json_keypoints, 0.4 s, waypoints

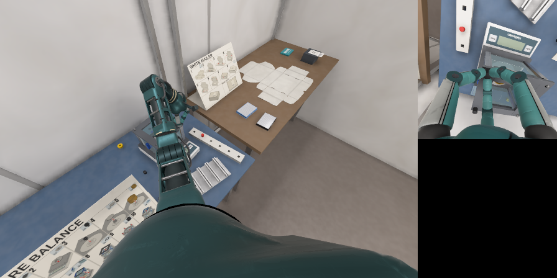R 640 -47 204, 1 0 -100, -36 93 0, 10, tips 0 -12 151, 11 6 151, -13 7 151. Base. Camera 101 -22 781, 56 -18 -81, -30 -95 0
{"arm": {"points": [639.2, -47.8, 324.2, 645.3, -61.2, 204.2, 634.6, -33.2, 204.3], "thumb": [0.0, -12.4, 151.1], "index": [11.0, 6.4, 151.3], "middle": [-12.8, 7.4, 151.3]}, "base": [0.0, 0.0, 0.000]}

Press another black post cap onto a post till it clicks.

{"arm": {"points": [638.5, -47.9, 316.3, 642.9, -56.7, 196.3, 635.7, -38.0, 196.4], "thumb": [-1.0, 0.5, 144.2], "index": [-6.8, -3.6, 140.0], "middle": [6.2, -3.6, 139.4]}, "base": [0.2, 0.0, 0.000]}
